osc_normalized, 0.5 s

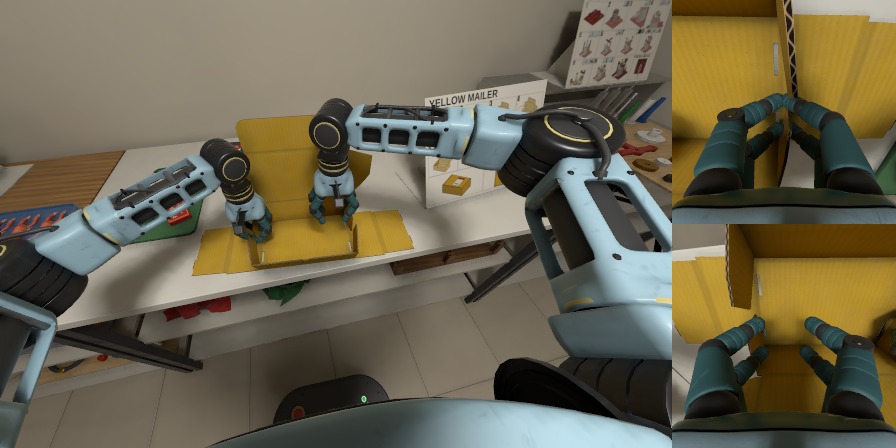R 497 -75 96, 2 0 -100, 4 100 0, 40, tips 19 -27 132, 19 29 132, -19 26 131, -19 -26 131. L 515 124 34, 0 0 -100, 4 100 0, 0, tips 19 4 130, 19 -7 131, -19 -6 130, -19 8 130. Base. Head -10 50. Camera 130 -13 502, 63 -12 -77, -18 -98 0

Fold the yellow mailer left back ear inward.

[-0.011, -0.209, 0.026, -0.004, 0.009, 0.003, 0.35, 0.000, 0.000, 0.000, 0.000, -0.006, -0.004, 0.000, 0.000, 0.000, 0.000, 0.000, 0.000, -0.001, -0.005, -0.001, 0.000, 0.000, 0.000, 1.00, 0.000, 0.023, 0.008, 0.000, -0.043, 0.019, 0.000, -0.034, 0.019, 0.000, 0.037, 0.014, 0.000, 0.000, 0.000, 0.000, 0.000]
